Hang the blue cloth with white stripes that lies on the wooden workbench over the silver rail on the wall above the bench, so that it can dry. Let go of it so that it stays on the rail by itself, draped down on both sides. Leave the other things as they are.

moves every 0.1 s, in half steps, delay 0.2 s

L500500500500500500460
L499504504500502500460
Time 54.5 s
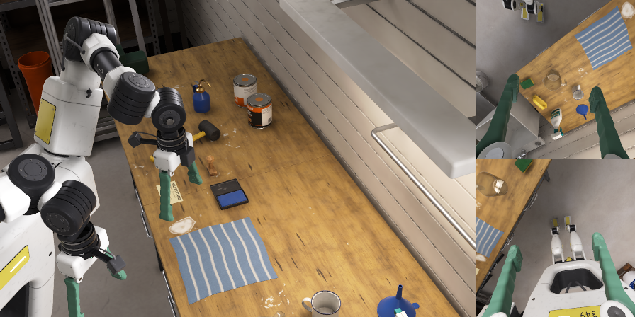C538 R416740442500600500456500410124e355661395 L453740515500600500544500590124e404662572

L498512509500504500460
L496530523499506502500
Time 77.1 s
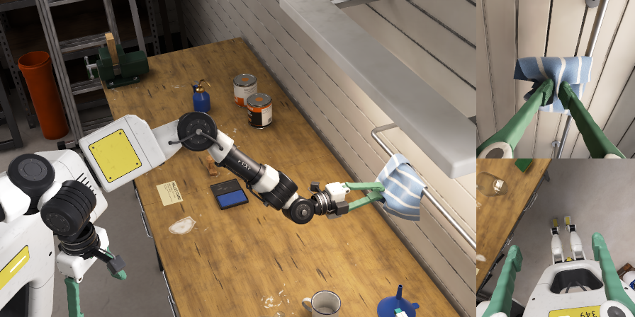C538 R416740442500600500456500410124e355661395 L587792572595507531507400502017e460729570

hold
hold
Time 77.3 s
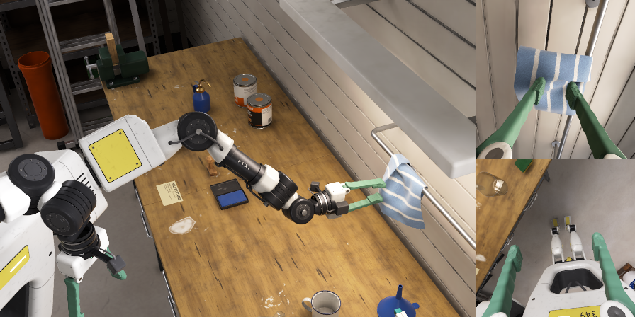C538 R416740442500600500456500410124e355661395 L587792572595507531507400502045e460729570

L498500499
L494500498
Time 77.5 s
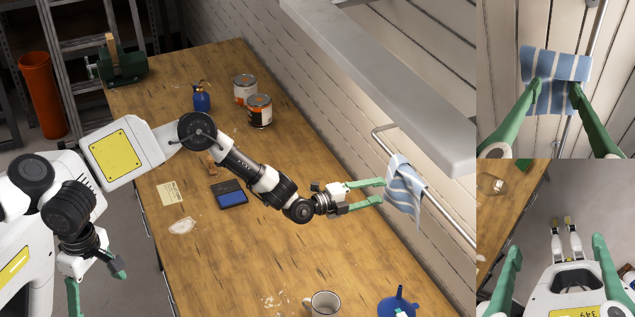C538 R416740442500600500456500410124e355661395 L587792572595507531507400502050e460729570

L485498495
L474498493
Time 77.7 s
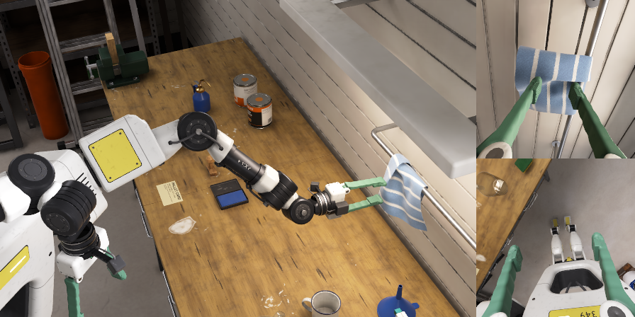C538 R416740442500600500456500410124e355661395 L586792572595507531507400502050e460729570

L460494492
L448486490499500502500
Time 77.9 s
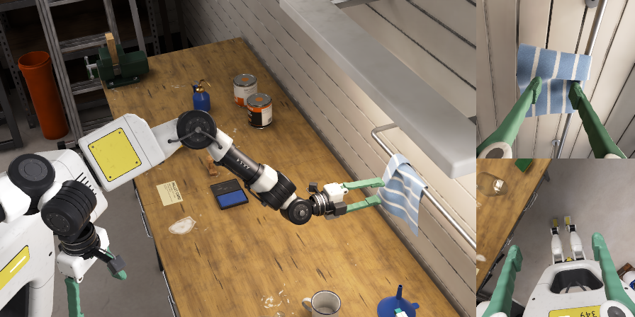C538 R416740442500600500456500410124e355661395 L585792572595507531507400502050e459729570

L442476487
L439466488
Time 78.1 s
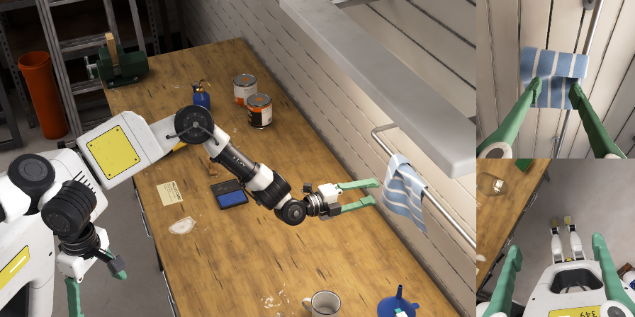C538 R416740442500600500456500410124e355661395 L580792571595508531507400502050e458726573

L441462489
L450464491e470466535
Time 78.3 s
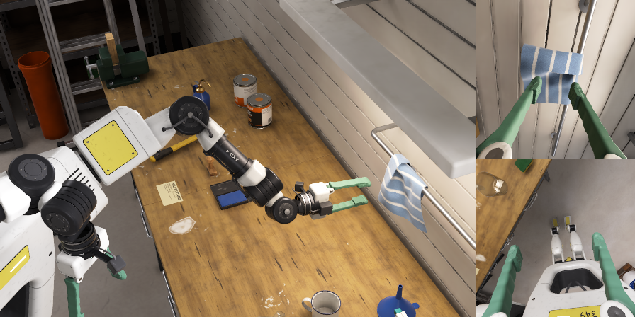C538 R416740442500600500456500410124e355661395 L573789569595508531508400503050e455722577

L463472494e479474521
L477482496
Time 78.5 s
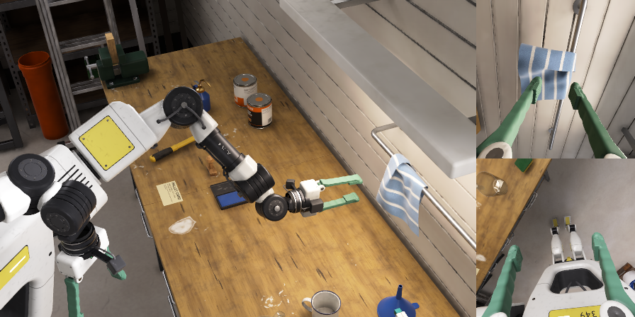C538 R416740442500600500456500410124e355661395 L566783567595509531508400503050e450717583

L489492498
L497496500
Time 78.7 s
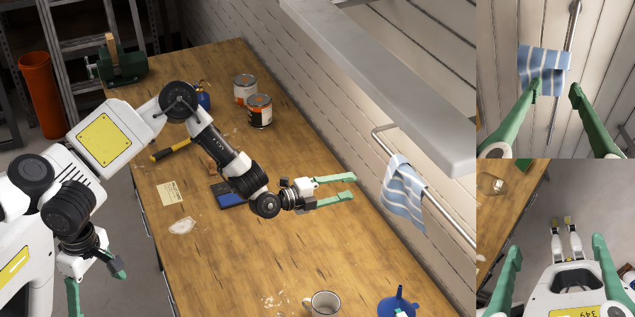C538 R416740442500600500456500410124e355661395 L563781567595508531508400503050e448715584

hold
hold
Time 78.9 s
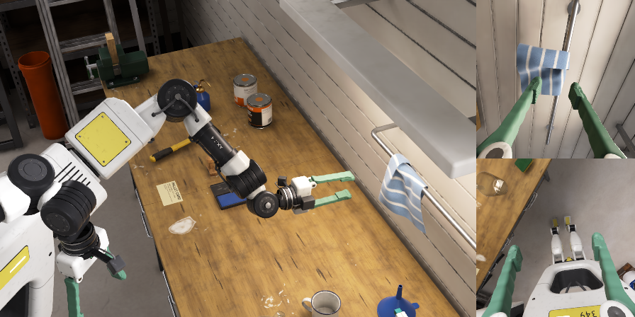C538 R416740442500600500456500410124e355661395 L563781567595508531508400503050e448715585

hold
hold
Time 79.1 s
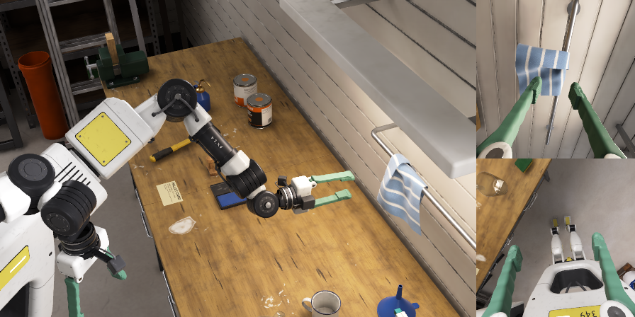C538 R416740442500600500456500410124e355661395 L563781567595508531508400503050e448715585

hold
hold
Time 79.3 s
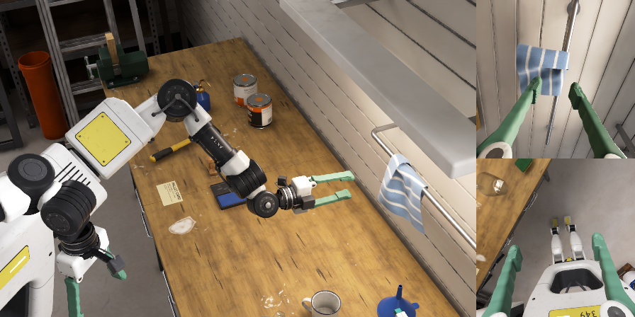C538 R416740442500600500456500410124e355661395 L563781567595508531508400503050e448715585

hold
hold
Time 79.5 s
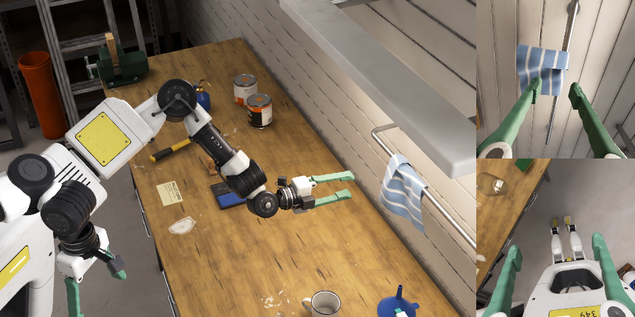C538 R416740442500600500456500410124e355661395 L563781567595508531508400503050e448715585

hold
hold
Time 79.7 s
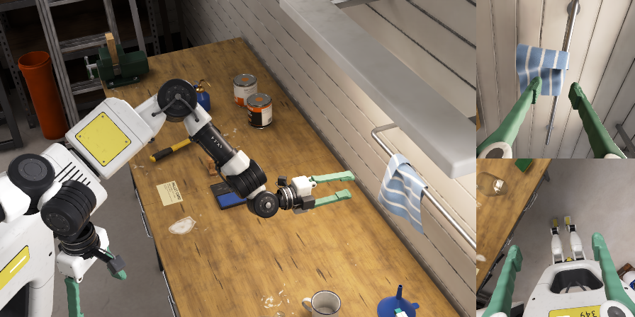C538 R416740442500600500456500410124e355661395 L563781567595508531508400503050e448715585

hold
hold
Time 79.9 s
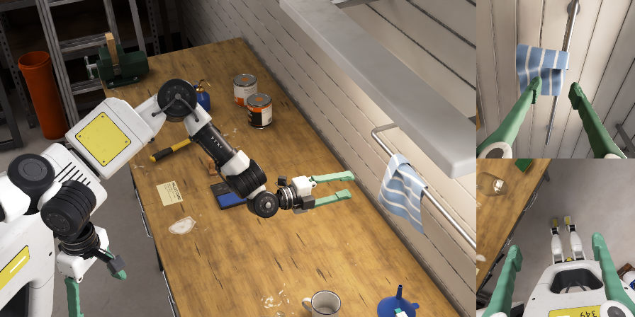C538 R416740442500600500456500410124e355661395 L563781567595508531508400503050e448715585

hold
hold
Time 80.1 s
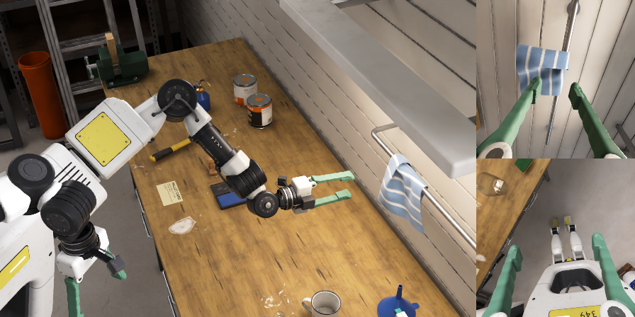C538 R416740442500600500456500410124e355661395 L563781567595508531508400503050e448715585

hold
hold
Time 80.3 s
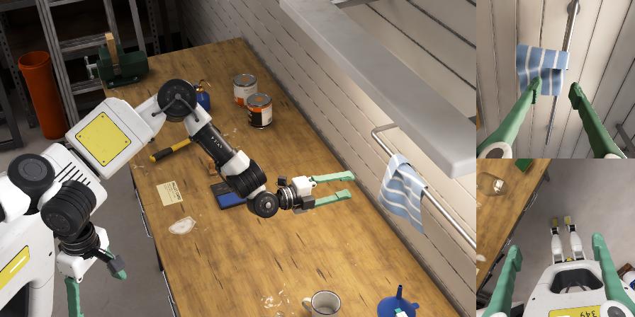C538 R416740442500600500456500410124e355661395 L563781567595508531508400503050e448715585

done
